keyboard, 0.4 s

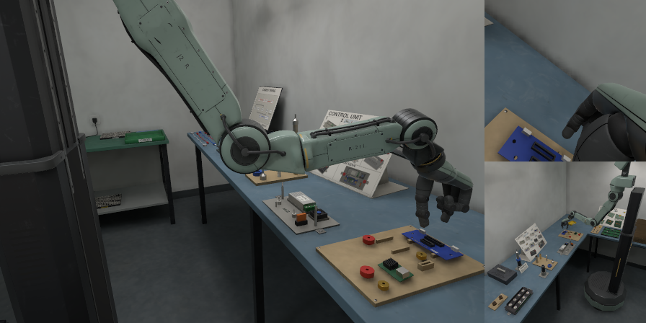R 449 359 691, -1 100 0, 95 1 31, 26, tips 19 25 149, 19 88 151, 8 52 90, -14 49 80. Base. Camera 1255, -1 27 96, 100 5 0

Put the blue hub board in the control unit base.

> d6 f5 s4
